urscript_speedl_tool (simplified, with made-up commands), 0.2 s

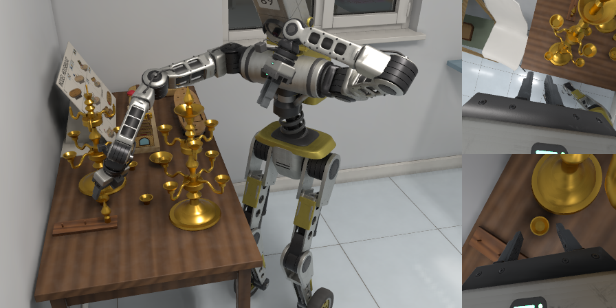R -432 899 1333, -41 87 29, 59 0 81, 68. L 86 536 1234, -42 88 -24, -25 15 96, 24. Base. Camera 1743, 0 50 87, 100 1 0

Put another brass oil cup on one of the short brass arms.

right: speedl(in_tool([0.003, 0.000, 0.049, 0.00, 0.00, 0.00]), a=5)
right: rq_move(114)
left: speedl(in_tool([0.000, 0.000, 0.000, 0.00, 0.00, 0.00]), a=5)
left: rq_move(200)
set_base([0.000, 0.000, 0.00])
